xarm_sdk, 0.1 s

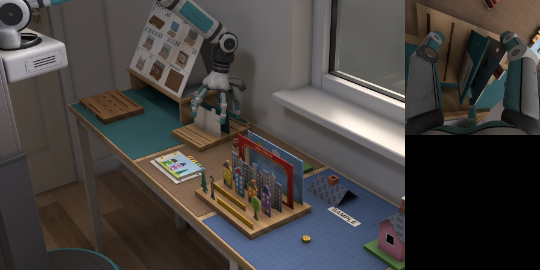R 593 -288 81, -26 2 -97, -74 64 21, 156, tips 0 -87 147, 82 -27 147, 50 68 147, -51 70 146, -81 -26 147. Base. Camera -622 -1700 929, 57 69 -45, 75 -65 -5
arm.set_servo_cartesian([593.0, -288.5, 80.7, 167.5, -8.6, -128.7])
arm.set_gripper_position(839)
arm.move_thumb(0.0, -87.1, 146.9)
arm.move_index(81.9, -27.2, 146.7)
arm.move_middle(49.5, 68.3, 146.8)
arm.move_ring(-50.9, 69.9, 146.3)
arm.move_little(-80.6, -26.3, 146.8)
base.move(0.0, 0.0, 0.0)

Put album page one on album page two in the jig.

arm.set_servo_cartesian([593.1, -288.5, 80.8, 167.5, -8.6, -128.7])
arm.set_gripper_position(816)
arm.move_thumb(0.0, -86.2, 147.7)
arm.move_index(79.5, -25.4, 147.5)
arm.move_middle(48.1, 65.6, 147.7)
arm.move_ring(-48.3, 67.2, 148.1)
arm.move_little(-78.4, -25.6, 146.9)
